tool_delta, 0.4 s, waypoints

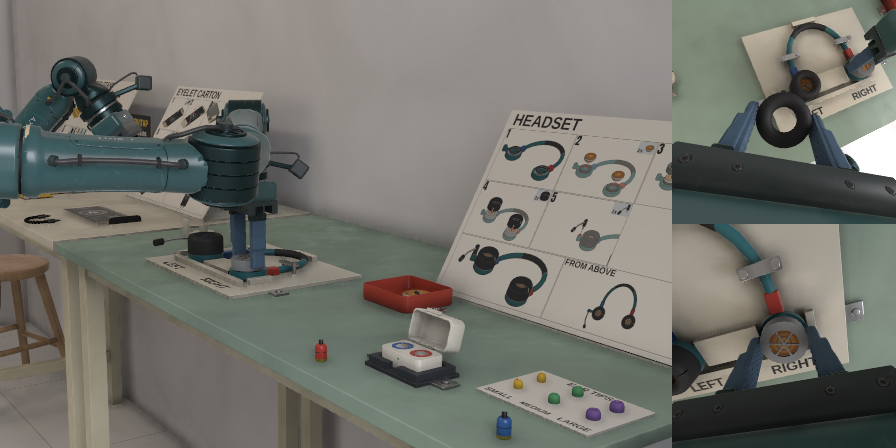R -133 309 1400, 1 100 0, 53 -1 -85, 51. L -305 205 1559, 61 79 1, 2 0 -100, 58. Camera 349, 0 18 98, 100 -1 0

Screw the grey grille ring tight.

R499501500500500594494 L500500500500500500491
